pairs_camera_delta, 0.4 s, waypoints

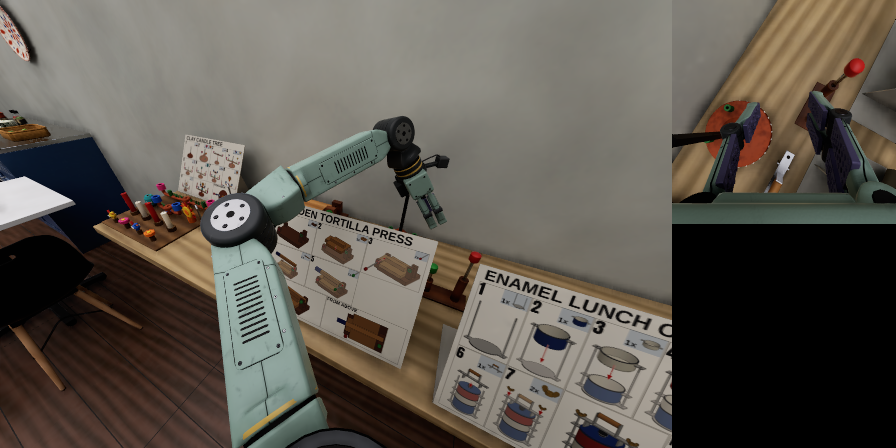R 258 -28 607, 55 67 50, 3 58 -82, 54. Base. Camera 563, 0 -81 -58

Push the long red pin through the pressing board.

position x=+35 y=+53 z=-82 rotation rx=-1.6 ry=+22.2 rz=-6.9 | base forward=+0 left=+0 turn_left=+0.0
